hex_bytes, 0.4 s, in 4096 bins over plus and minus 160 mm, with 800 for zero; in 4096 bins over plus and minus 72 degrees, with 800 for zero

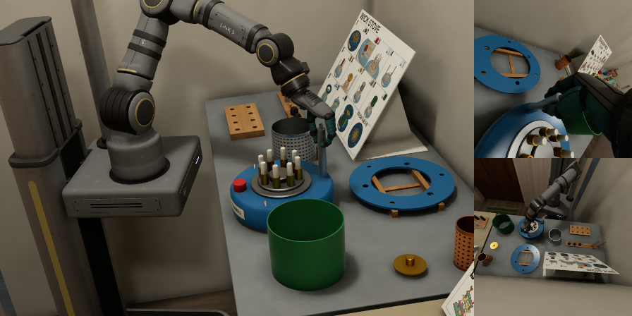R 121 585 1167, 0 100 1, 69 1 -72, 10, tips 12 28 104, 21 50 106, 5 51 105. Base. Camera 734, -5 46 89, 99 10 0

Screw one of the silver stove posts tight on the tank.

80B8067FF7FB808D42FFF800800800800800800800800800800800800
